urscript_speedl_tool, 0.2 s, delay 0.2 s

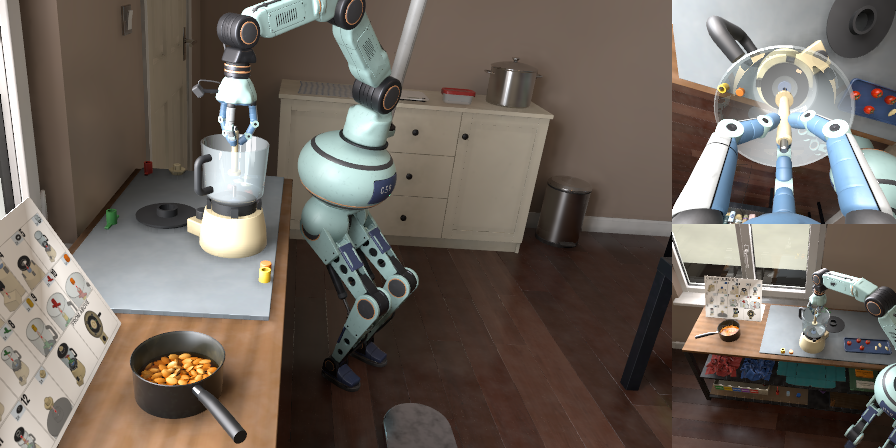R -208 403 1420, 0 100 -1, 16 1 99, 11, tips 0 -13 146, 12 7 146, -11 7 145. Base. Camera 694, 3 39 92, 100 -9 0

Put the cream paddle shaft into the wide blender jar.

speedl(in_tool([-0.001, 0.000, 0.062, 0.00, 0.00, 0.00]), a=5)
rq_move(255)
set_thumb([0.000, 0.000, 0.000])
set_index([0.000, 0.000, 0.000])
set_middle([0.000, 0.000, 0.000])
set_base([0.000, 0.000, 0.00])
